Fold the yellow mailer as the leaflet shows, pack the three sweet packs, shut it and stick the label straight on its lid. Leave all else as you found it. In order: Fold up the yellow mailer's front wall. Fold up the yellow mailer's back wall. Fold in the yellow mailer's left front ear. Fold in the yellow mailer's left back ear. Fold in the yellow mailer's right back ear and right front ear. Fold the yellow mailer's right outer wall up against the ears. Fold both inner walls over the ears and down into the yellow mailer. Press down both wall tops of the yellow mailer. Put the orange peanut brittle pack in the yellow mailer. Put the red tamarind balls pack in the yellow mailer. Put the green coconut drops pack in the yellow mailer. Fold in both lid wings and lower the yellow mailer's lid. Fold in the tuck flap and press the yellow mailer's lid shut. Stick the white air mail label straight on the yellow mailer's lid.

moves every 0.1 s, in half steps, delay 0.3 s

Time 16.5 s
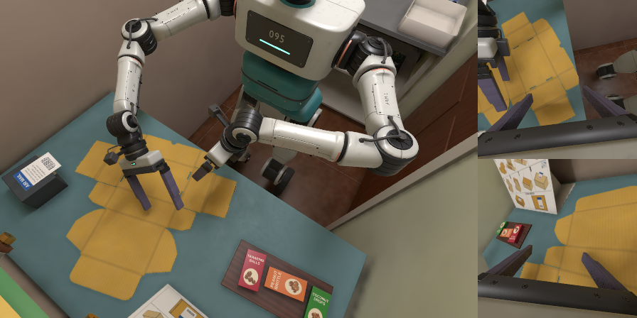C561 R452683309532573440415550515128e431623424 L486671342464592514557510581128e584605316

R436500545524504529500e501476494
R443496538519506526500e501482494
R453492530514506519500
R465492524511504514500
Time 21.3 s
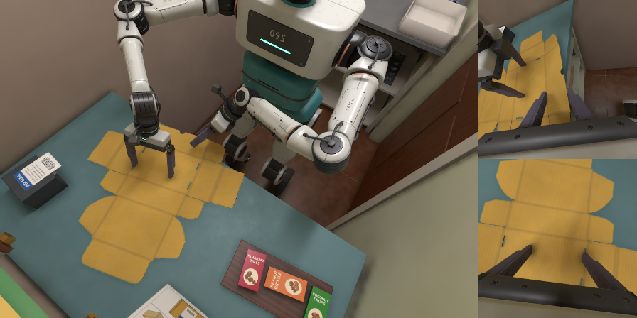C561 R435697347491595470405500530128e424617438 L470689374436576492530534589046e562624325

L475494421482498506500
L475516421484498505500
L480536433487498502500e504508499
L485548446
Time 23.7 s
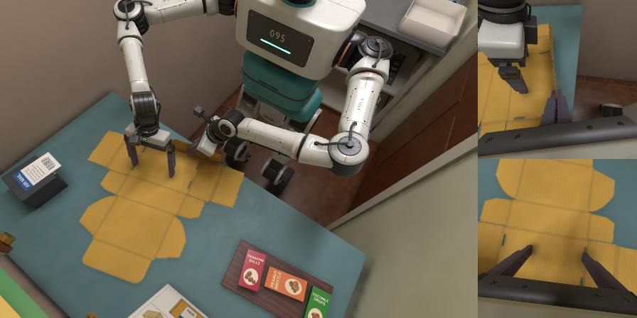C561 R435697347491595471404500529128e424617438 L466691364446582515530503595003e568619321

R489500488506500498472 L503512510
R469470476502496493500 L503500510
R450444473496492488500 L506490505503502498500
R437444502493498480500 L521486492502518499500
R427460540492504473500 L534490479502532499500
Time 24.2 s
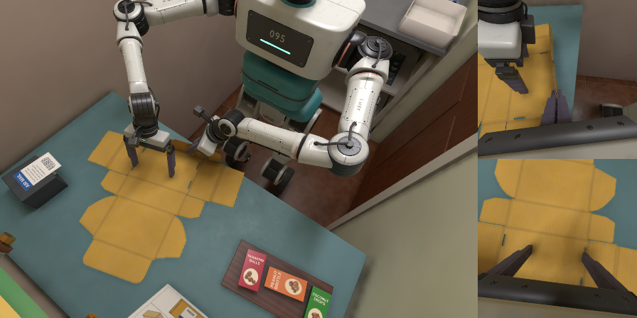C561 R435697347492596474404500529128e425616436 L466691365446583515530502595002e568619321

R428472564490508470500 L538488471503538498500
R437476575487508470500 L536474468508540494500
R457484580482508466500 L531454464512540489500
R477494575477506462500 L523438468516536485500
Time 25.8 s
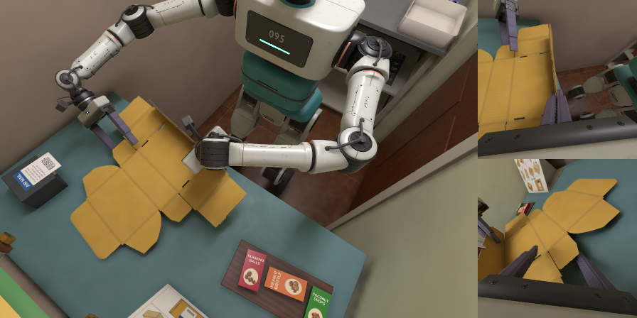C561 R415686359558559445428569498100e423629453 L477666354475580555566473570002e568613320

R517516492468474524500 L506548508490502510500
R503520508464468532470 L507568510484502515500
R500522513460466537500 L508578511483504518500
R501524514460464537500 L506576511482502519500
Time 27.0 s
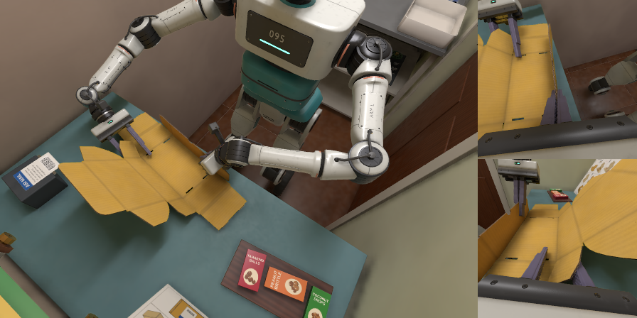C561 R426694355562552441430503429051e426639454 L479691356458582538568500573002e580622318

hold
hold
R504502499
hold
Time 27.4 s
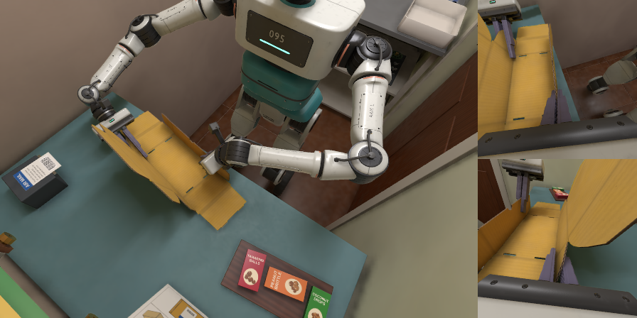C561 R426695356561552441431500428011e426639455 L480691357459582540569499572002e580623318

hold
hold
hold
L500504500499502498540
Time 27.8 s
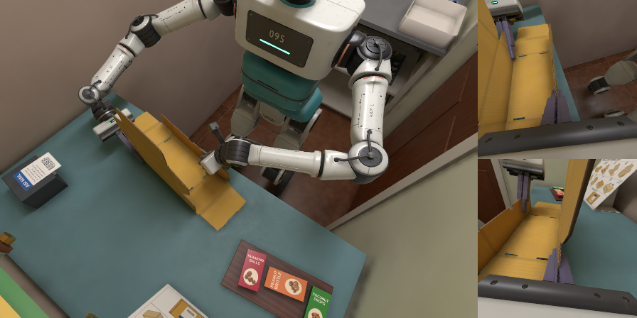C561 R427695356561553441431500428002e426639455 L479691357459582539569500573002e580622318

L500504500499502498540
L500504500499502498540
L500504500499500498540
L500504500499500498540
L500502500499502498540
L502500499499502498539
L502500499500500500500
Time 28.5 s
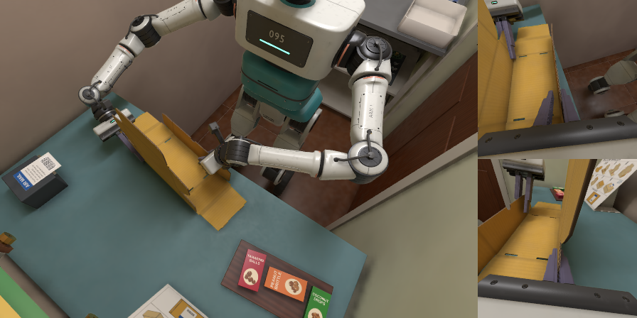C561 R427695356562553441431500427002e426639455 L479691357459583539569500573030e580623318

L500500500
hold
L500500497500500500540
L505500486504500505540
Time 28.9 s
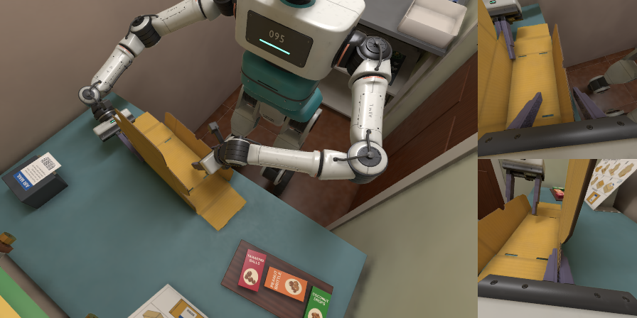C561 R427695356562553441431500428002e426639455 L479691357459583539569500572080e580622318

L510498473506500511527
L516496455510498520500
L521496444514494525500
L526500435514482529500
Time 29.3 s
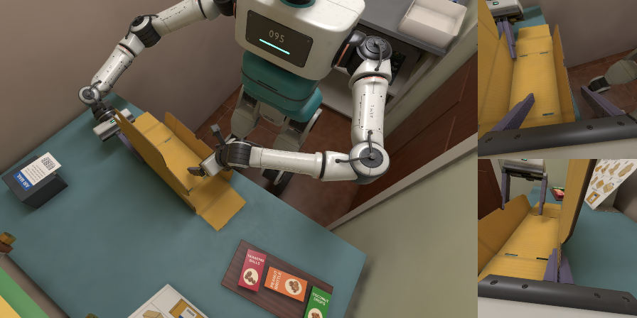C561 R427695356562553441431500428002e426639455 L480691355457581540569501572120e581623318

L530502433511470532500
L534506432510460533500e608528521
L527506432508456531500
L508506437505464524500
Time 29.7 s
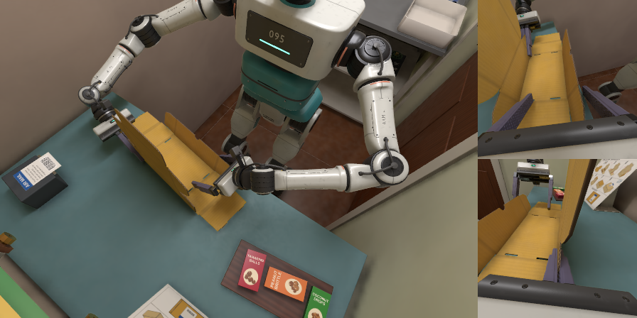C561 R427695356562553441431500428002e426639455 L485691342438567542561507579128e597630318

L486506445502478513500
L466506451
L459504458
L466504468
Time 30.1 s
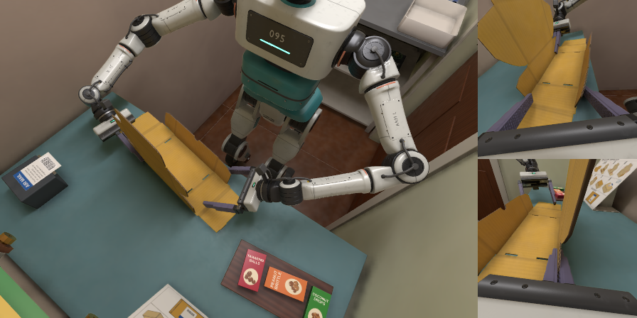C561 R427695356561553440430500429002e426639455 L489692328417551524535512593128e616636323

L474500479500500500500
L479502496498506501500
L480504507498514501500
L477506522497528500500
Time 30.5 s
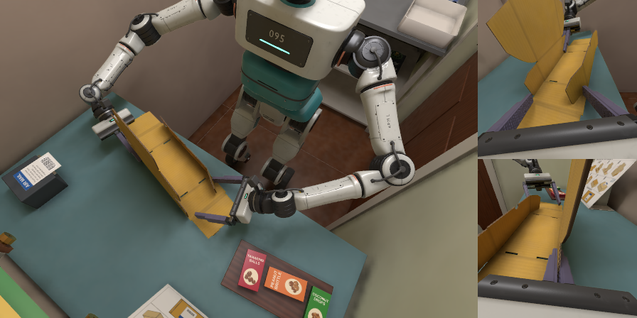C561 R425695356558553438427499431002e426639457 L483692321417550525535511593128e610640323

L478504534497538500468
L494502535498536501500
L510502530498528501500
L514500519498516501500
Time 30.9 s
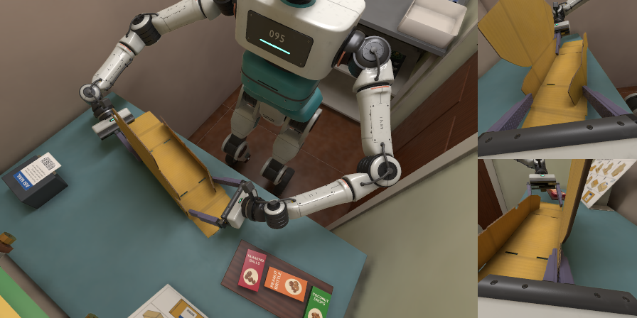C561 R425695356559553438428499431002e426639458 L480692323423550540552511585128e602643323

R506500501 L512500513498510501500
hold
L500498503
L494498505
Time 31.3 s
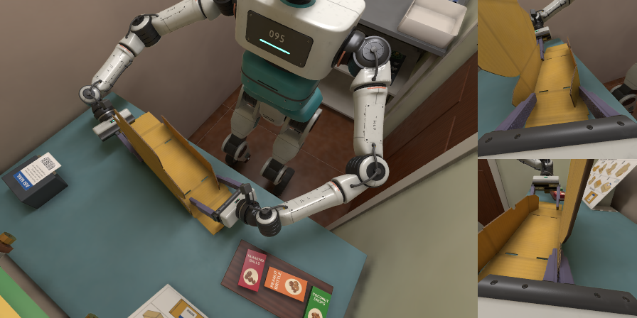C561 R426695355560553440429500429002e426639456 L482693329432549554567512574099e595644323

L487498512
L474498522
L461498534500500500500
L446498545
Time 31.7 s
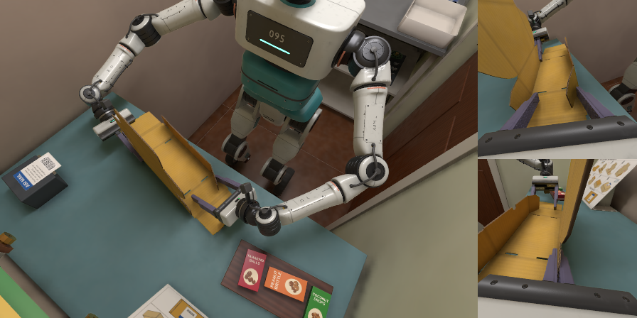C561 R426695356560553440429500429002e426639456 L482693330432549555568512573096e595644323

L447500550
L450500547
L455500544
L467500532
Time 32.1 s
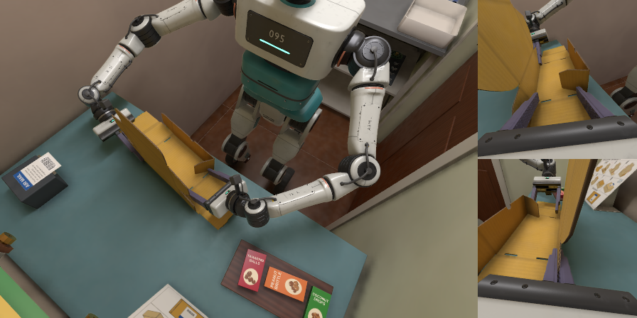C561 R427695356562553442431500427002e426639455 L474693337433550555568512572096e590644324

L480500520
L492500509
hold
hold
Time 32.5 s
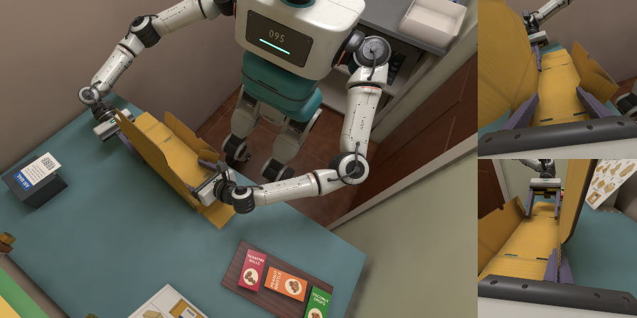C561 R427695356562553442432500427002e426639455 L466693345433550555568512572096e583645326

L505500496500500500504
L516500485
L534498469e527490490
L556498448
L566492438504498495474
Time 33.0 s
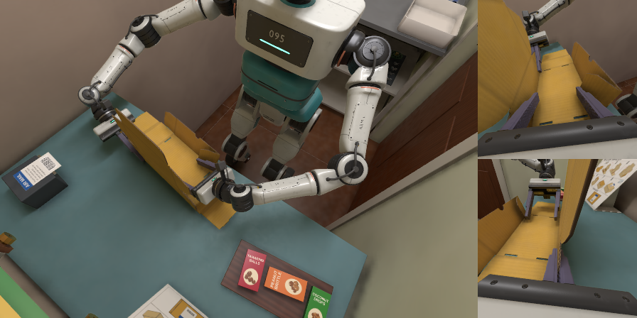C561 R427695356562553442432500427002e426639455 L465693345432549555568512573096e583646326

L558476447511490482500
L538458464519478468500
L519444486528468454500
L506442501530458447500
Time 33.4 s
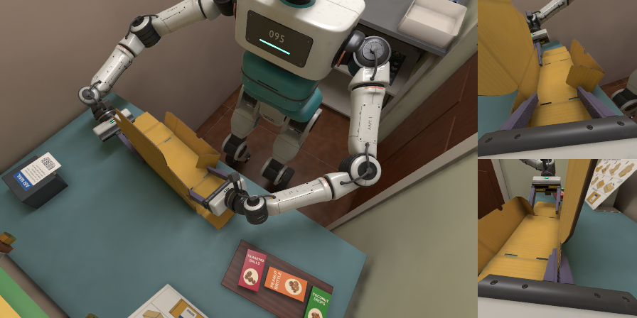C561 R427695356562553442431500427002e426639455 L476692335433550555567511573100e591643323

L498458507520448453500e508414477
L497474512507444460500e508408481
L497484512499444466500
L495490514497446470500
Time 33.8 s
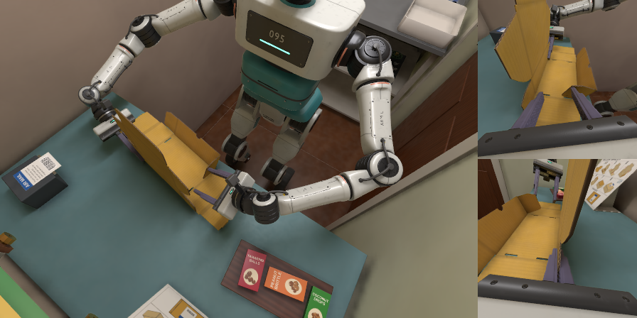C561 R427695356562553441431500428002e426639455 L481681331438561549546477586070e595630318

L495492514497446472500
L496494511494446475500
L494498509490448480500
L495502506486448485500e434434519
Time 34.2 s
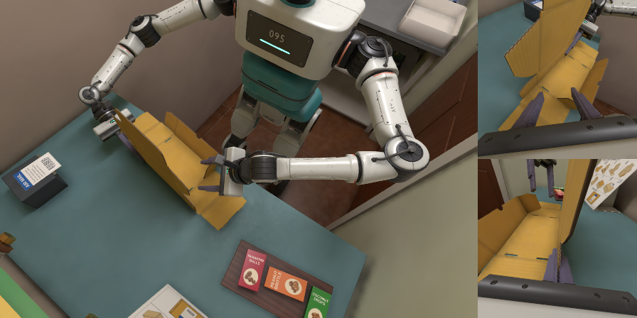C561 R427695356562553441431500428002e426639455 L481677333441577524500470595070e594611315

L497512500479452496500
L496520495470456507500
L495526494464458515500
L488530491458458521500
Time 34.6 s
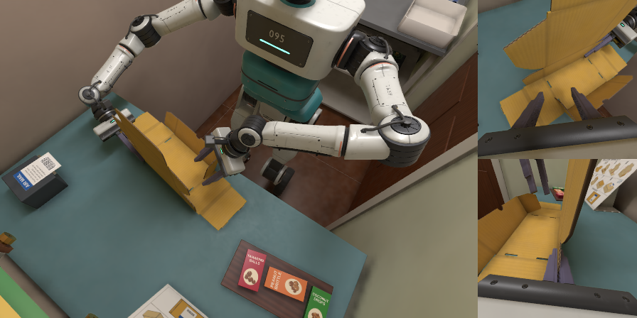C561 R427695356562553441431500428002e426639455 L480676336449586496459480589070e582595318

L480532490458464524500
L474528492466480525500
L475522496477492522460e454544522
L486512498488498511460e477524512
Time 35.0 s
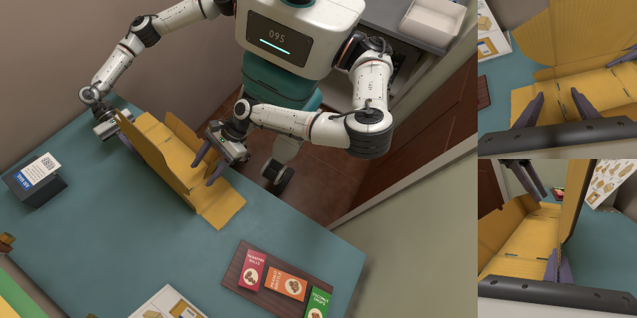C561 R427695356562553441431500428002e426639455 L479682334449575457434497575070e566598322

L494502499497500502460e494508505
hold
L500500500
hold
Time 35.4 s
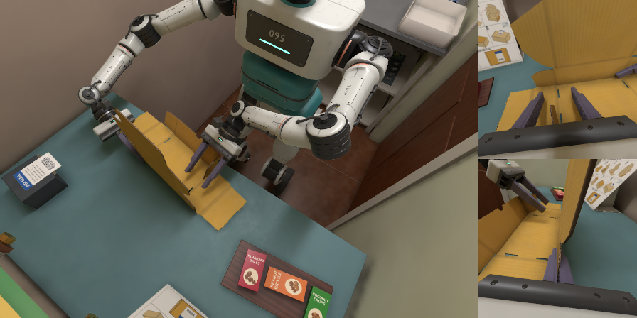C561 R427695356562553441431500428002e426639455 L474686334444558440427500568070e555609327

hold
L500500500500500500460
L500500500500500500469
hold
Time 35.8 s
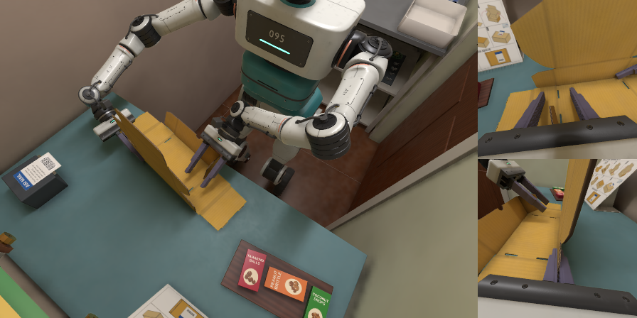C561 R427695356562553441431500428002e426639455 L474686334444558440427500568053e555609327

hold
hold
hold
hold
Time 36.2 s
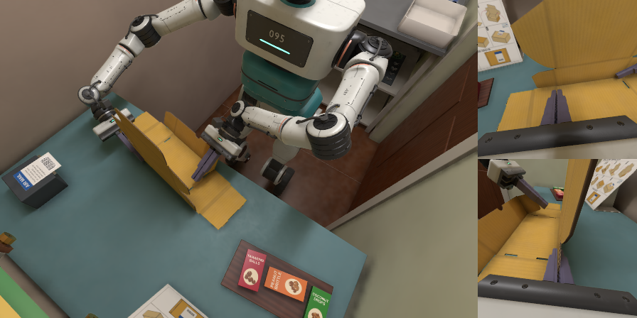C561 R427695356562553442431500427002e426639455 L474686334444558441427500569002e555608327

L498500497507500492540
L496500491515502484540
L495504484527506472540
L496510478536512461540
L500510470534526462534
L508510461527538470500
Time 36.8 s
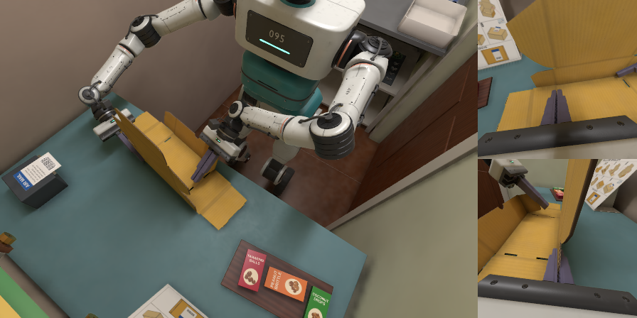C561 R427695356562552441431500428002e426639455 L473687333447564445428501569002e557606326

L523510450515552484500
L535510446506564495500e577494472
L536510448502562499500e567496480
L527506452498556501500
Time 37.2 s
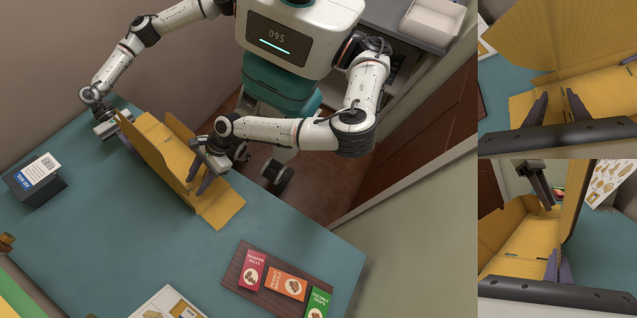C561 R427695356562552441431500428002e426639455 L474689326460587470442501581049e565599323

L504506465498544501500
L470506480500526500500
L454504495499514498500
L460504500
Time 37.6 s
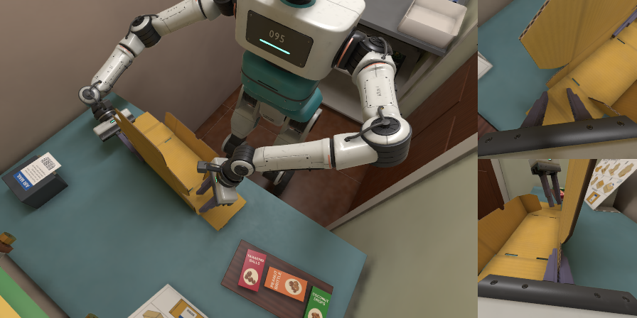C561 R427695356562552441431500428002e426639455 L480690314454588492483500598049e580600318

L480502503
L494500509
L504498525500496500500
L509500538500492500500
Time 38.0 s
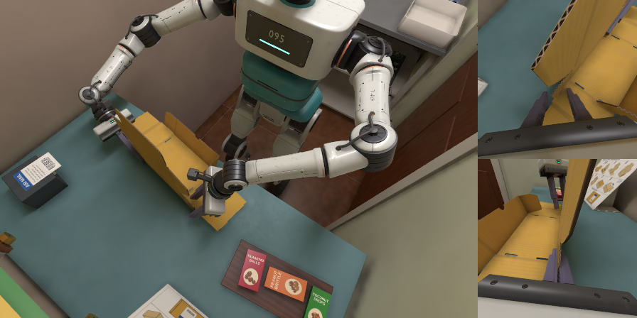C561 R427695356562552441431500428002e426639455 L473691312453588498496500600049e574605318

L508500547500486500500
L502498556500478500500
L494498559500466500500
L486498558500454500500
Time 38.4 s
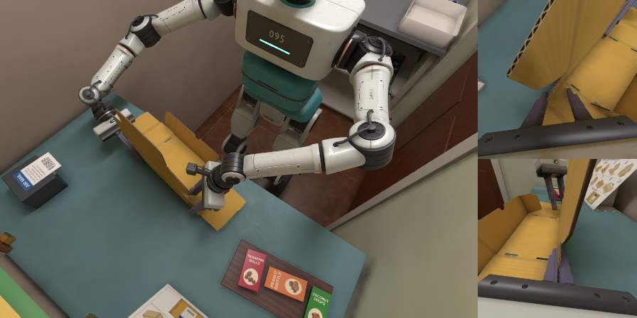C561 R427695356562552441431500428002e426639455 L473691316453588496493500600049e574603319

L474498552500448500500e428484534
L465496546500448500500e423492541
L457496540500452500500e424502545
L450498537501460502500
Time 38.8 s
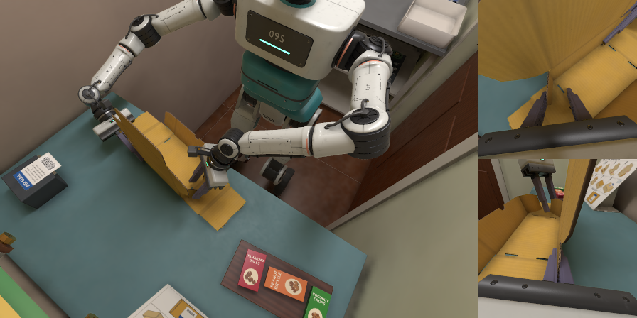C561 R427695356562552441431500428002e426639455 L472691328456588485468500595049e567596322

L447500530500470503500
L447500520497478502500
L454500509495486504500
L467500502498492504500
